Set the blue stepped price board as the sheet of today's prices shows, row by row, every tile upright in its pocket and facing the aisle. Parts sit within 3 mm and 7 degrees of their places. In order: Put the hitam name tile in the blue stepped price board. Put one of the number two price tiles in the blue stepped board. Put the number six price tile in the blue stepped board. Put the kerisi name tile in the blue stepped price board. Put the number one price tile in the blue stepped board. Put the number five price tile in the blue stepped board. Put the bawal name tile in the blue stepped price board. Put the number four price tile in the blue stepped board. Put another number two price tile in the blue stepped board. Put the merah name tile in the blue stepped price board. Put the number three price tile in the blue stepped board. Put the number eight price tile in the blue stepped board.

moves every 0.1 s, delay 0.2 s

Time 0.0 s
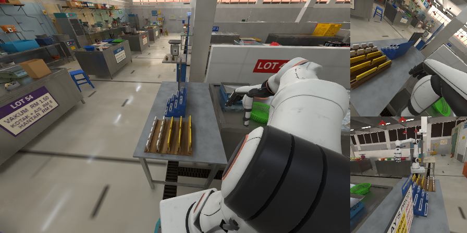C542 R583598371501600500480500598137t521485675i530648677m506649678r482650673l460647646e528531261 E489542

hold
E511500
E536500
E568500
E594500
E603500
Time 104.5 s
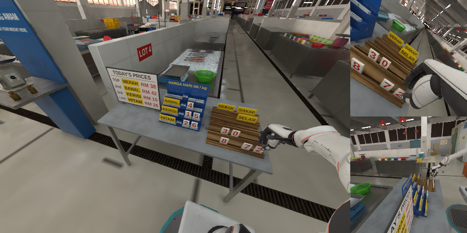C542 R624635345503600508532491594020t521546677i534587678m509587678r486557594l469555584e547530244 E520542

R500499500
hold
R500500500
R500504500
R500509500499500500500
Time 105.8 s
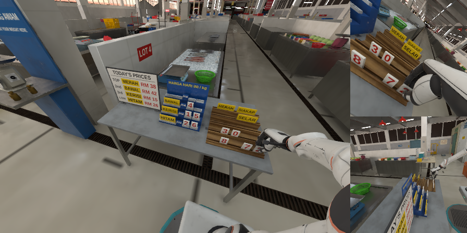C542 R624644346503600507532492595006t521553677i534580679m509581678r486557594l469555584e551531248 E520542

R499499500t501511496i499496498m499498498r500501497l501501498
R499497500t502516495i498495497m499496497r500500496l501501496
R500491500r500500496
R500484500i499494498r500500496l501501496
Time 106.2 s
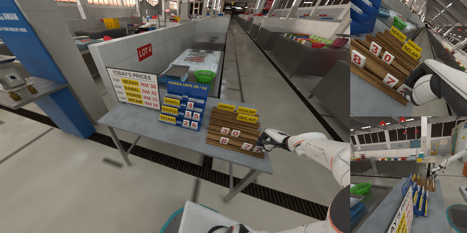C542 R624644346503600507532492595004t521554677i534579678m509580678r486557592l470556583e551531248 E520542

R498470502i499493498r500500496l501501497
R494460505t501513496r500501496l501501497
R486458511501500500500r500501496l500501497
R478464517502500500500
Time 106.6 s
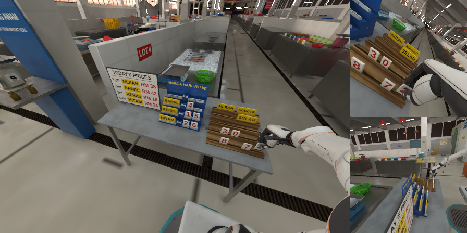C542 R623634346503600508532492594004t521555677i534579678m509580678r486557587l470557578e548530245 E520542

R470473524502500499500r500501496l500501497
R463482530503500499500
R460490532503499499500r499501497l500501497
R459493533504499499500
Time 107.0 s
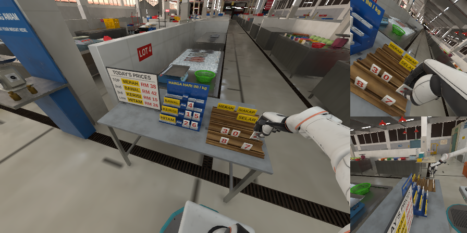C542 R613621355505599510532489594004t521555677i534579678m509580678r486558582l470559574e543531239 E520542

R458495533504500500500r499502498
R459495532504500500500
R458495533504500500500
R458494533504500500500
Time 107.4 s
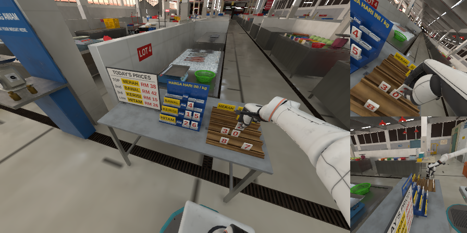C542 R595618370506599514532485594004t521555677i534579678m509580678r486560580l469559572e544531238 E520542

R457495533504500499500
R458495532505499499500
R459495532505499500500
R459495532504500500500
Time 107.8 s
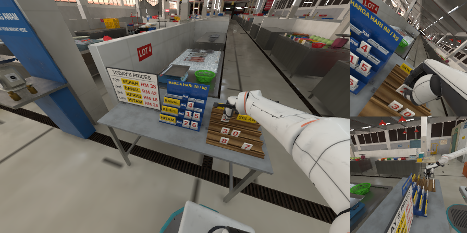C542 R578615384509598518532480593004t521555677i534579678m509580678r485560580l469559572e547530242 E520542

R459495532504500500500
R459495532504500500500
R461496531504500499500
R464497529504500499500
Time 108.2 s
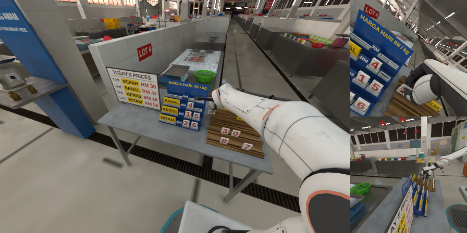C542 R560613399510597524531474591004t521555677i534579678m509580678r485560580l469559572e547531252 E520542

R470498525
R478500520503499500500
R487503513
R494505507
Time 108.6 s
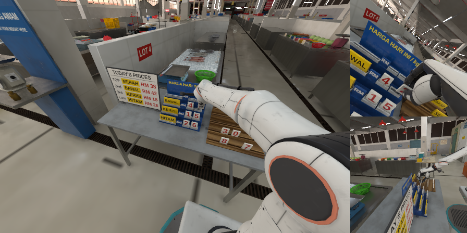C542 R545612412512596527531471590004t521555677i534579678m509580678r485560580l469559572e545532263 E520542

R500502503
R501501500
hold
R501500499
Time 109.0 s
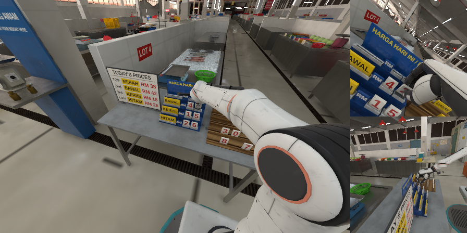C542 R543614415512595529530469590004t521555677i534579678m509580678r485560580l469559572e544534267 E520542

hold
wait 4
R502498498
hold
hold
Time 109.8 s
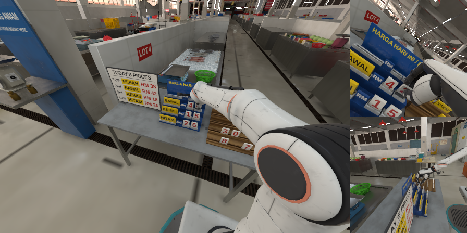C542 R543615416511595529530469590004t521555677i534579678m509580678r485560580l469559572e544534268 E520542

hold
R501500498
R502501496
R502502496501501501500
R502503497
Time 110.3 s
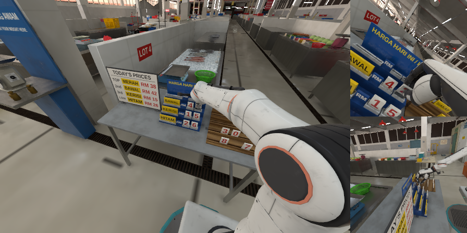C542 R543615415511595529530469590004t521555677i534579678m509580678r485560580l469559572e544533267 E520542

R501505499500500500500
R501505499
R501504499
R501504499
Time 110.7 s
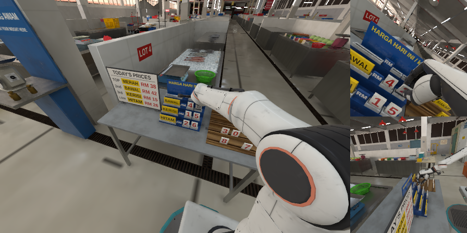C542 R543616415511595529531469590004t521555677i534579678m509580678r485560580l469559572e544533267 E520542

R501504501
R502502502
R502501503
R502502503
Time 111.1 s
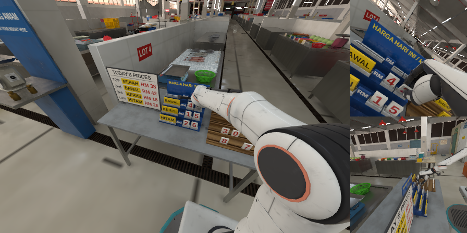C542 R544618415511595529531469590003t521555677i534579678m509580677r485560580l469559572e544534268 E520542

R502502503
R503502503
R502501503
hold
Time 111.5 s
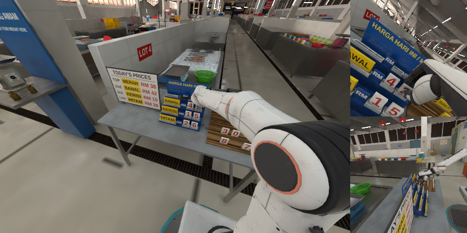C542 R544620417511595529531469590004t521555677i534579678m509580678r485560580l469559572e544534270 E520542

hold
Rt501506499i499496499m500497499
Rt500499500i500499500m500500499
R501499500i500501500m500501500
Rt500499500i500502500m500502500
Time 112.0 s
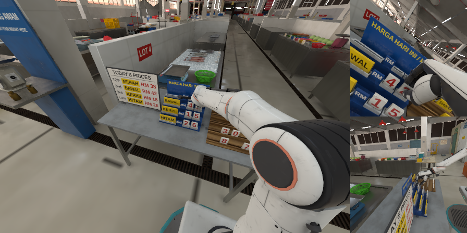C542 R544620417511595529531469590004t521555677i534580679m509580678r485560580l469559572e544534271 E520542

Rt500499500i500503500m500504501
Rt500498500i500503500m500505501
R501493498t500495499i500504499m500508500r500500504l501498504
R501487495t501495499m500510501r500498505l500498504
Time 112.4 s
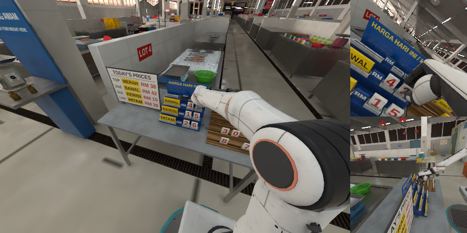C542 R544620417511595529531469590008t521552677i534582679m509580677r485560580l469559572e544534271 E520542

R503481491t501497500r501496506l501497508
R508481486499500501500m500499500r500498508l500499505
R520487482498500501500t500501500l500500505
R531496481497500501500t500499500i500501500m500499500r500501505l500500502
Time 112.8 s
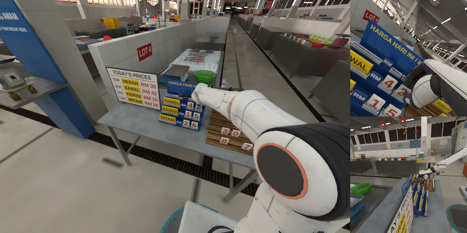C542 R545615416511595529531468590020t521547676i534585678m509589678r486558585l469557577e544534267 E520542

R540502489496500502500r500500503l501500502
R546504497494500502500m500501500r500500503l501500502
R549505509494500502500l501500502
R548504518495500501500
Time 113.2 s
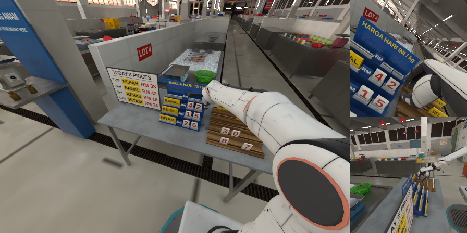C542 R557613409509596526531473591020t521546677i534586678m509587678r486557592l469556582e547532261 E520542

R546503524495500501500l500499501
R545502528496500501500
R544502530496500501500
R542502529496500501500
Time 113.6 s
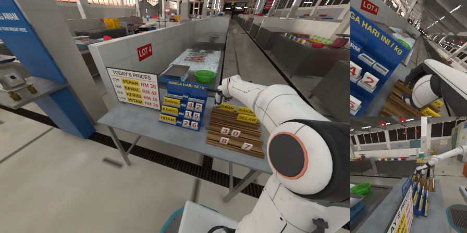C542 R577615415506598517532482593020t521546677i534587678m509587678r486557594l470556584e551535273 E520542

R539502527497500501500l501500500
R533504523498501500500
R522507515499501500500
R512509508
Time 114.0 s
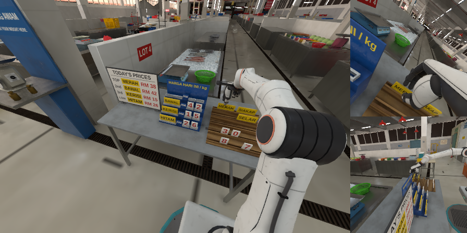C542 R595617428503600509531491594020t521546677i534587678m509587678r486557594l469555585e559544290 E520542

R504508502501500499500
R501506500
R500504499
hold
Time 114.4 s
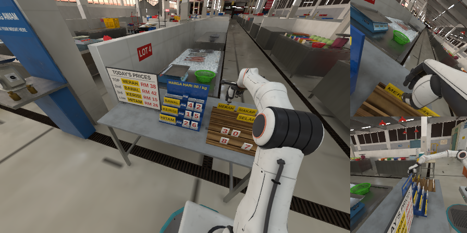C542 R601621432503600507532492594020t521546677i534587678m509587678r486557594l470555584e563549296 E520542

hold
R500499499
hold
hold
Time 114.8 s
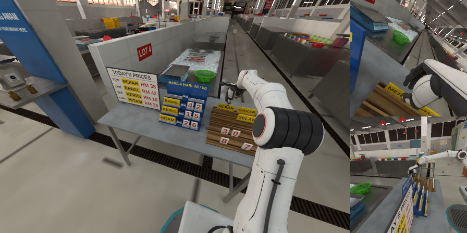C542 R601622432504600508532492594020t521546677i534587678m509587678r486557594l470555584e563549296 E520542

hold
hold
R499500499
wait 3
R500503499
R500508500
R500516500
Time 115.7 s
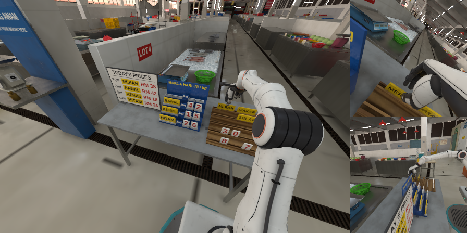C542 R601622432504600508532492594020t521546677i534587678m509587678r486557594l470555584e563549296 E520542

R500519500t500503500i500498500m500498500
R500516499500500500500t500506500i500496500m500496500
R501509499m500496500
R501503499t500505500i500496500m500495500
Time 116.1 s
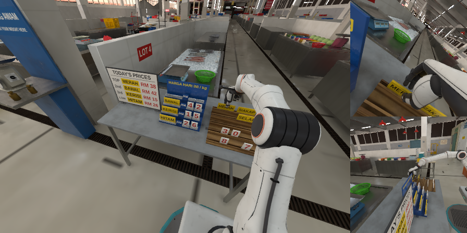C542 R601629433503600507532492594019t521546677i534586678m509587678r486557594l470555584e563550298 E520542

Rt500505500i500496500m500495500
R500499499t500505500i500496500m500495500
Rt500501500i500495500m500495500
R500499499t500504498i499499499m500499499
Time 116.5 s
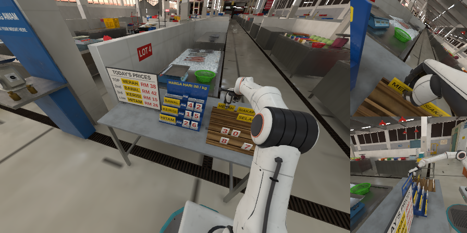C542 R601632433503600507532492594007t522553677i534581678m509581678r486557594l470555584e563551298 E520542

R500497499t501509497i499498499m500498498r500500497l500500498
R500491499t501515495i498497498m500497497r500500496l501500496
R500483499i499495498m500495498r500500496
R497471497t501512496i499494498r500500496l501501496
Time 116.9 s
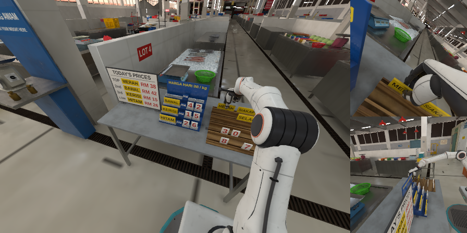C542 R601631433503600507532492594005t522554677i534580678m509580678r486557593l470555584e563551298 E520542

R492461494r500500496l501501496
R482457489501500499500m499494497r500500496
R473461484502500499500r500501496l500501497
R465469479502500499500r500501496l500501497
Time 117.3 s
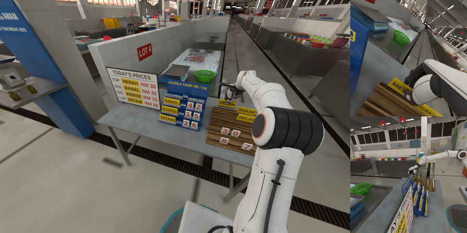C542 R599620432503600508532492594004t522555676i534580678m509580678r486557588l470556579e562548295 E520542

R460475476502500498500
R457481477502500498500m500495498r499501497l500501497
R454483478503500498500
R452485482503500498500r499502498l500501498
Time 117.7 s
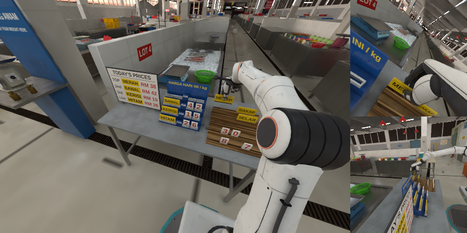C542 R586607424506599512532487594004t521555676i534580678m508580677r486558583l470558575e555540283 E520542

R450487487502500498500
R450491494502500498500
R449494499502500498500r500502498l500501500
R449495504502500498500
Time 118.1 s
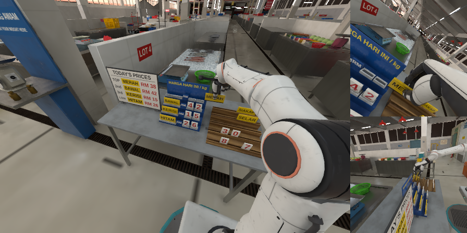C542 R565600417510598517532480593004t521555676i534580678m509580677r486559581l469559573e548535271 E520542

R450497509503500499500
R450499512503499499500
R451500513503499498500
R450499514503500498500
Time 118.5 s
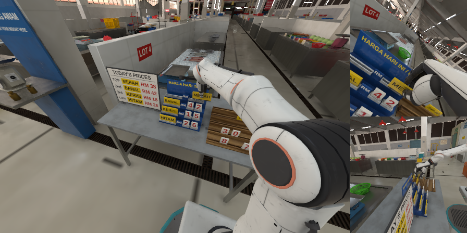C542 R543598420513597522532475592004t521555676i534580678m509580677r486561579l469560572e543535272 E520542

R450499514503500499500
R452500514504500499500
R452500515504499498500
R455501517503499498500
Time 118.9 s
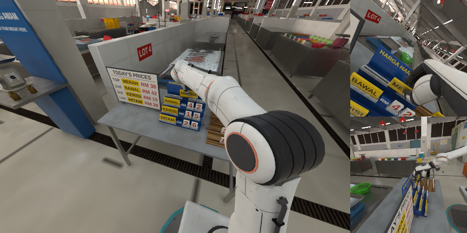C542 R522598426516595525531471590004t521555676i534580678m509580677r486561579l469560572e536539280 E520542

R458502519503500499500
R471505520503500499500
R484505519
R495504515
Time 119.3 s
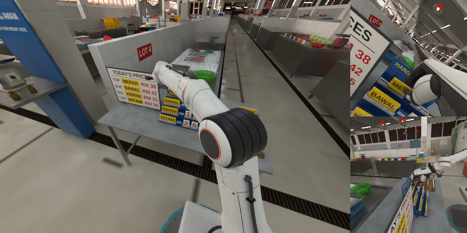C542 R502599435519594529530466589004t521555676i534580678m509580677r486561579l469560572e527546290 E520542

R500502509
R502500504
R502499501
R502499500
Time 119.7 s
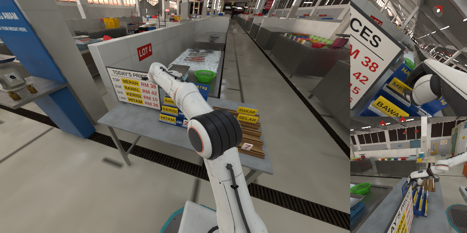C542 R498601442520593530530465589004t521555676i534580678m509580677r486561579l469560572e523552297 E520542

R501499500501500500500
hold
hold
hold
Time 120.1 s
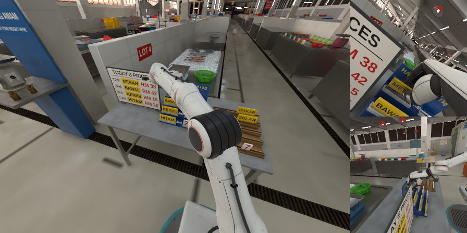C542 R498601443520593531530464588004t521555676i534580678m509580677r486561579l469560572e523552297 E520542

hold
hold
R502498498
hold
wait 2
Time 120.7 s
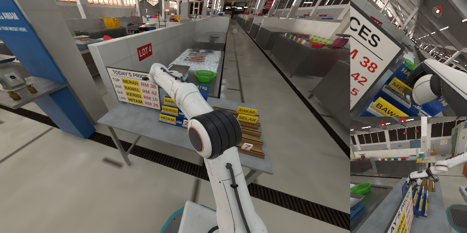C542 R498601443520593531530464588004t521555676i534580678m509580677r486561579l469560572e523552297 E520542

R501499499
R501501500
R501503500
R501503499
R501503499
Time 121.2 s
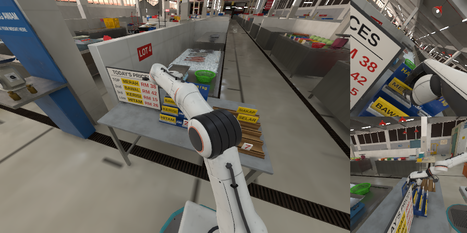C542 R499602443520593531530464588004t521555676i534580678m509580677r486561579l469560572e523552297 E520542

R501503499
R501504499
R500504498
R499503499
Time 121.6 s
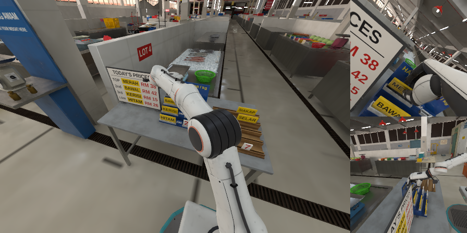C542 R499604443520593531530464588004t521555676i534580678m509580678r486561579l469560572e523552297 E520542

R497500500
R498500500501499501500
R502501498502498504500
R504503497503498505500
